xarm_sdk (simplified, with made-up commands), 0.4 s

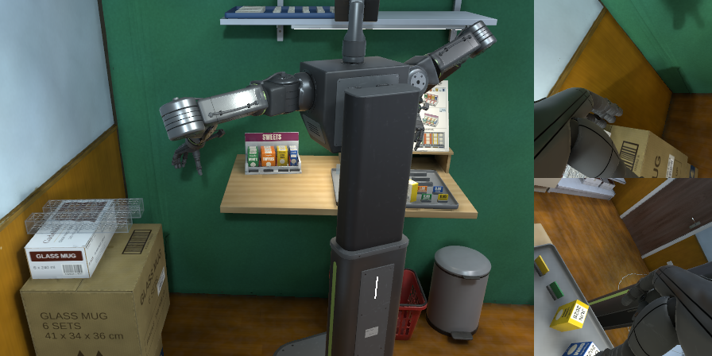R 214 -368 207, 4 21 -98, -99 17 0, 38, tips 13 4 105, 13 74 106, 5 36 63, -9 34 56, -18 33 50. L 341 430 181, 0 0 -100, -90 -43 0, 81, tips 13 10 103, 18 -89 104, 3 -90 105, -11 -90 102, -24 -88 86. Base. Camera -1158 724 802, 86 -33 -40, -36 -93 0
right.set_servo_cartesian([214.1, -367.8, 206.7, -179.9, 12.3, -99.7])
right.set_gripper_position(405)
right.move_thumb(12.6, 4.2, 104.8)
right.move_index(12.7, 73.9, 105.7)
right.move_middle(5.4, 36.4, 62.7)
right.move_ring(-8.6, 34.0, 55.6)
right.move_little(-18.1, 32.7, 50.3)
left.set_servo_cartesian([341.4, 429.5, 181.4, 179.9, 0.0, -64.8])
left.set_gripper_position(850)
left.move_thumb(12.6, 10.3, 103.3)
left.move_index(17.7, -89.0, 104.3)
left.move_middle(3.3, -89.5, 105.2)
left.move_ring(-10.5, -90.1, 102.1)
left.move_little(-23.6, -87.9, 85.7)
base.move(0.0, 0.0, 0.0)

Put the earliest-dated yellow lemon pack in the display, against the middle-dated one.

right.set_servo_cartesian([169.0, -353.6, 125.8, -180.3, 15.4, -83.3])
right.set_gripper_position(406)
right.move_thumb(12.6, 4.0, 104.8)
right.move_index(12.9, 74.3, 105.9)
right.move_middle(5.4, 36.4, 62.8)
right.move_ring(-8.6, 34.1, 55.7)
right.move_little(-17.7, 33.5, 49.9)
left.set_servo_cartesian([342.0, 429.8, 181.2, 179.9, 0.0, -64.7])
base.move(0.0, 0.1, 0.0)
